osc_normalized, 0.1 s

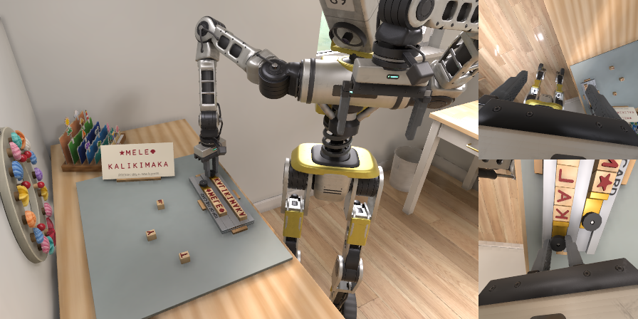R 26 -432 47, 0 0 -100, 81 -58 0, 26. L 442 -14 475, 0 0 -100, 0 -100 0, 110. Base. Camera 1026 -171 766, -83 -13 -54, -16 99 0

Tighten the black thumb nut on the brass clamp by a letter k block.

[-0.003, 0.000, 0.000, 0.000, 0.000, -0.323, 1.00, 0.000, 0.000, 0.000, 0.000, 0.000, 0.000, -1.00, 0.000, 0.000, 0.000]
